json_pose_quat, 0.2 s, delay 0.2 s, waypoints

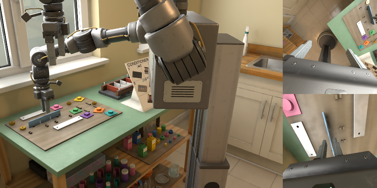R 647 -325 72, -1 0 -100, -76 64 0, 20. L 456 35 452, 0 0 -100, 0 -100 0, 110. Base. Camera 195 936 693, -3 -92 -38, -100 2 2
{"right": {"position": [0.647, -0.325, 0.072], "rotation": [0.003, 0.422, -0.907, 0.001], "gripper": 0.020}, "left": {"position": [0.456, 0.035, 0.452], "rotation": [0.000, -1.000, 0.000, 0.000], "gripper": 0.110}, "base": [0.000, 0.000, 0.000]}

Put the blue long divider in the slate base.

{"right": {"position": [0.647, -0.324, 0.064], "rotation": [0.001, 0.425, -0.905, 0.002]}, "left": {"position": [0.456, 0.034, 0.452]}, "base": [0.000, 0.000, 0.001]}
